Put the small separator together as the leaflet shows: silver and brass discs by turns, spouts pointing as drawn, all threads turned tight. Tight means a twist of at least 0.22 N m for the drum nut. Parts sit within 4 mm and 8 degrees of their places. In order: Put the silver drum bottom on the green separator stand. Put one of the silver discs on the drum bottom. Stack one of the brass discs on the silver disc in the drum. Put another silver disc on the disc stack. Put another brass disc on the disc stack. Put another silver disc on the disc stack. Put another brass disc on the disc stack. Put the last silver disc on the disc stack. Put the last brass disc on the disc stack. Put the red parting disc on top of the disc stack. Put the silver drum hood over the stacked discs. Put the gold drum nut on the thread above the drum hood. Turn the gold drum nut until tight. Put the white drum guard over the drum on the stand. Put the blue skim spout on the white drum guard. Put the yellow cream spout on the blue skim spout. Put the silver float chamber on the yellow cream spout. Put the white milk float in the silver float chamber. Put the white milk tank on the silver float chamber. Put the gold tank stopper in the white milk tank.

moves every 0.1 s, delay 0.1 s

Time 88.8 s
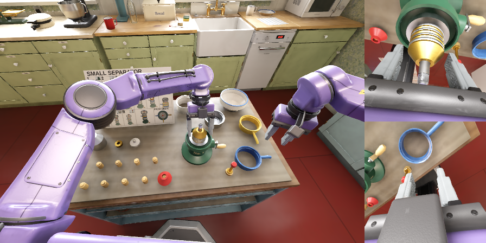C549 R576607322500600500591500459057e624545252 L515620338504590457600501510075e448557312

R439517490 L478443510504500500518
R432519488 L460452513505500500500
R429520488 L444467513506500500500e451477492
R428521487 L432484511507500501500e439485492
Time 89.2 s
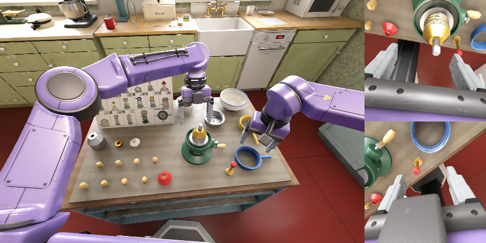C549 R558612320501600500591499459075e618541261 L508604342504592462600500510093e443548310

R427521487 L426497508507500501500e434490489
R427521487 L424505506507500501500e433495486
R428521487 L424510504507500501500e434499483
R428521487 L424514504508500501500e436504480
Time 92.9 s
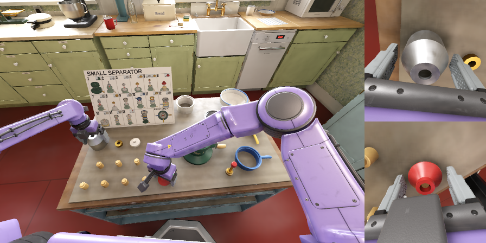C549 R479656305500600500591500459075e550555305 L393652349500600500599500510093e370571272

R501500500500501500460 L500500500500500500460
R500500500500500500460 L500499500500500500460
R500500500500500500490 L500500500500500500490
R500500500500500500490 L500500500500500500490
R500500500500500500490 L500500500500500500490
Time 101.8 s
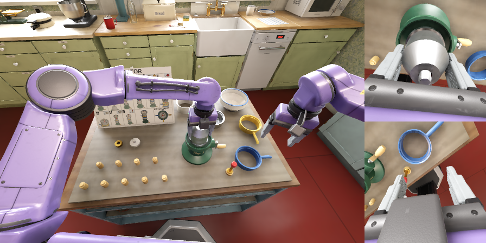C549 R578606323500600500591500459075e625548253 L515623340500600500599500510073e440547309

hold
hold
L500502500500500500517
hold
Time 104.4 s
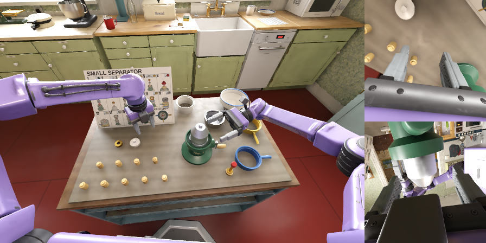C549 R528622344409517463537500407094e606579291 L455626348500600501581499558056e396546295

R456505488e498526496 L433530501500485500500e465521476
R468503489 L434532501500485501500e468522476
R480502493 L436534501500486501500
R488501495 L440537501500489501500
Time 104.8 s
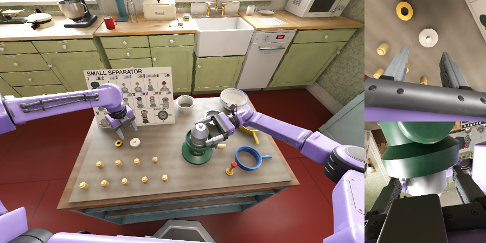C549 R515624340407512465535500406094e606589290 L434636349500600501570499571056e384553288

R492501497 L451536501500492501500
R495500498500501500460 L464534500
R498500499500500500460 L479524500500497500500
R500500500500500500460
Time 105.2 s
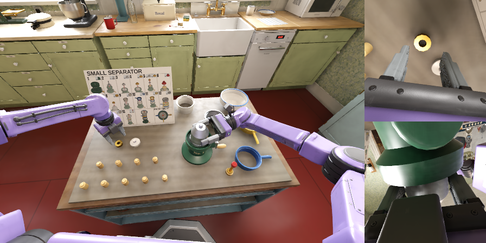C549 R513624339407512466534500406072e605590290 L419647349500600501564500577056e379559283

R500500500500500500490
R500500500500500500490
R500500500500500500490
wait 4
L501506500
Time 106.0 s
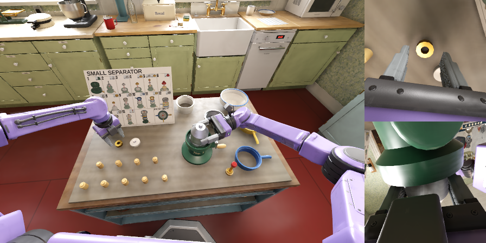C549 R512624339407512466534500406072e605590290 L417649349500600501563499578056e378561282

L502512499
L502518499
L501520499
L500519500
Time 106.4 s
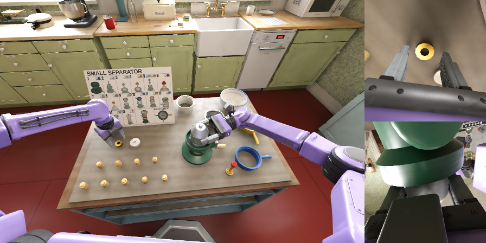C549 R512624339407512466534500406072e605590290 L418653349500600500563500578056e378561283

L500517500
hold
L501506500
L500502500500500501500
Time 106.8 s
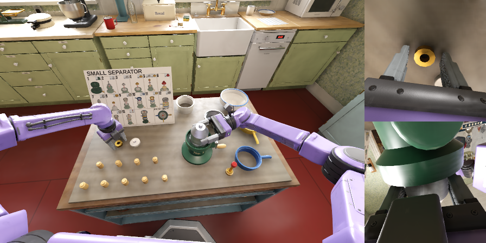C549 R512624339407512466534500406072e605590290 L418657349500600501563500578056e379563285

L500501500500500501460
L500500500500500500460
L500500500500500500460
L500500500500500500490
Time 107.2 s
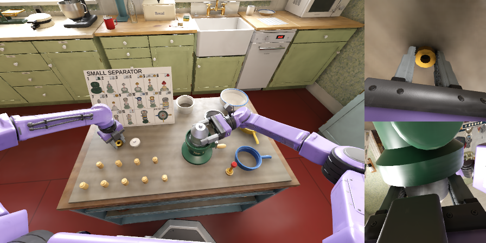C549 R512624339407512466534500406072e605590290 L418658349500600501563500578035e380563286

L500500500500500500490
L500500500500500500490
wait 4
L504485499500498500500e498499497
L511471499500496500500
L525459498500489500500
L540455496500483500500
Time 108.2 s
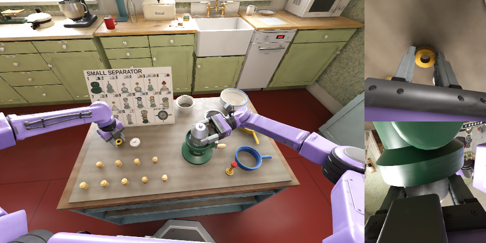C549 R513624339407512466534500406072e605590290 L420653349500600501561500579035e379562285

L552456495500476500500
L558459494499472500500
L562462494499470500500e531468518
L563464493500469500500
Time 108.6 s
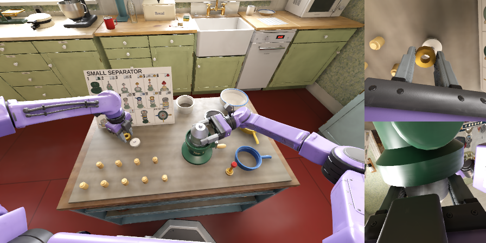C549 R512624339407512466534500406072e605590290 L435639347499600501539500592035e384553288

L564466493500469500500
L565466493500469500500
L565466494500469499500e547468514
L565466494500468499500e549470511
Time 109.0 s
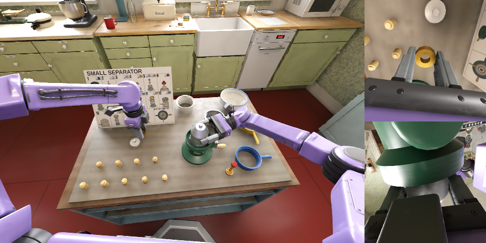C549 R512624339407512466534500406072e605590290 L456628346499600500507500600035e396543293

L565467493500468499500e550472508
L566467493500469500500e553473505
L566467493500469500500
L566467494500469500500
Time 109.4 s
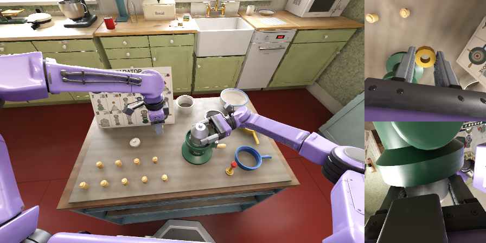C549 R512624339407512466534500406072e605590290 L476618344499600500472500596035e412533296

L565468493500469499500
L566469493501469499500
L566472493501473499500e556490494
L564477494500477500500e554497496
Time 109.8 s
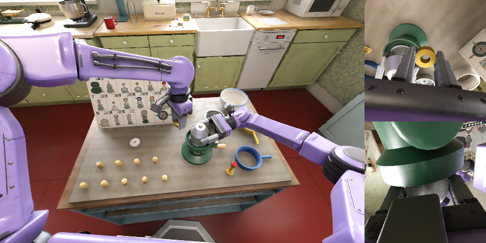C549 R512624339407512466534500406072e605590290 L497608342499600500442499581035e431526296

L554488494500484500500
L543499495500490500500
L526504497
L513503498500498499500
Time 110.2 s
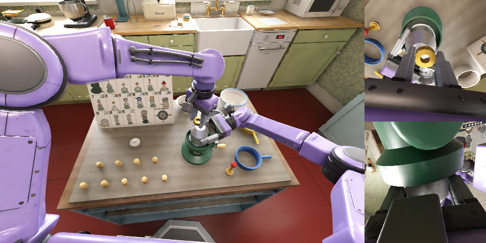C549 R512624339407512466534500406072e605590290 L513604340498600500428499570035e447526295

L505501500500499499500
hold
hold
L500500500
hold
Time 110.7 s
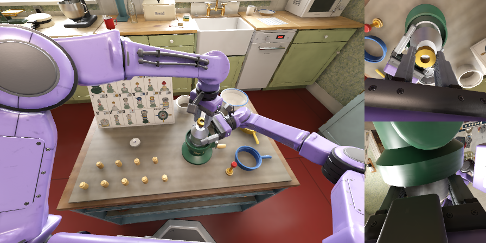C549 R512624339407512466534500406072e605590290 L516605340499600500427500569035e449527295

L499503501
L498506502
L498511501
L499514501
L499512500
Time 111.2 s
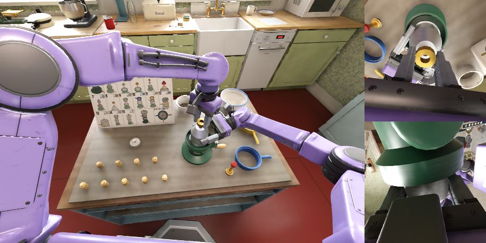C549 R512624339407512466534500406072e605590290 L516606340499600500427500569035e449527295

hold
hold
hold
L500501500500516500500
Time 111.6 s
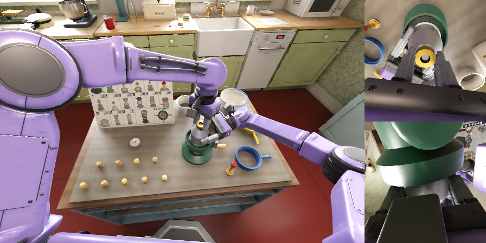C549 R512624339407512466534500406072e605590290 L515609341499600500427500569035e450528296

L500501500500533500500
L500501500500551500500e486515515
L500501500500563500500
L500501500500571500500
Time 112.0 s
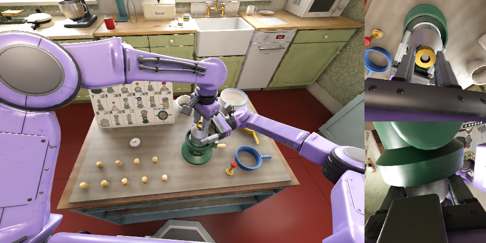C549 R512624339407512466534500406072e605590290 L515609341499600500448500586035e448530298

L500501500500574500500e483525519
L500501500500575500500
L500501500499575500500
L500501500499576500500e487528517
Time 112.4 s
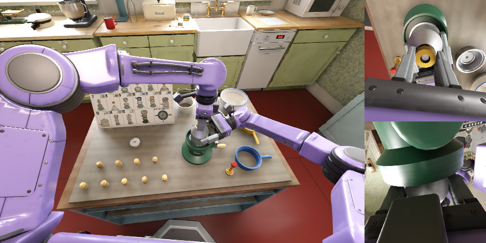C549 R512624339407512466534500406072e605590290 L515609341499600500523500597035e442536304

L500501500499576500500
L500501500499576500500
L500501500499575500500e492529513
L500501500499575500500
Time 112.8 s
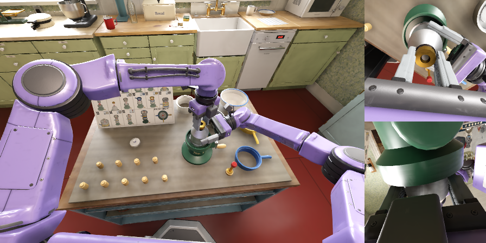C549 R513624339407512466534500406072e605590290 L515609341499600501587500550035e439545308

L500501500499575501500e495531511
L500501500499575501500
L500501500499576501500
L500501500499576500500e499530508
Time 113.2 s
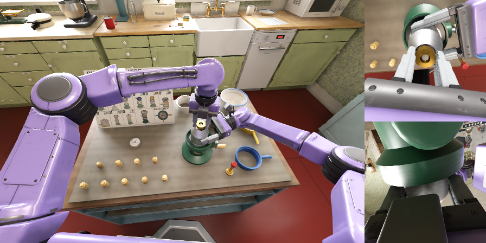C549 R513624339407512466534500406072e605590290 L515609340499600500596501471035e437554312

L500501500499576500500
L500501500499575500500e501531506
L500501500499573500500
L500501500499565500500
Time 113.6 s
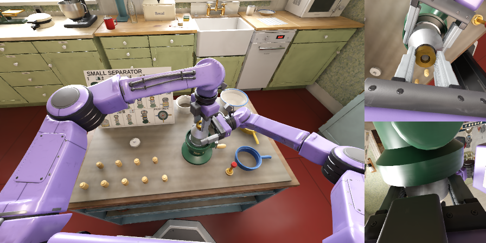C549 R512624339407512466534500406072e605590290 L515610341499600500544501410035e436562314

L500501500499553500500
L500501500499535500500e501516501
L500501500499519500515
hold
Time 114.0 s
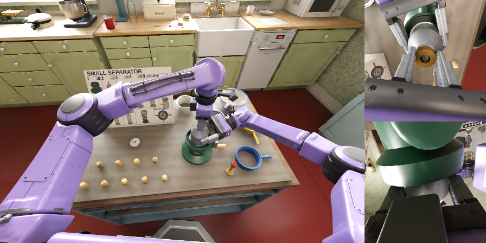C549 R512624339407512466534500406072e605590290 L515609341499600501483500401035e437568315

hold
hold
hold
hold
L501500500500492499500
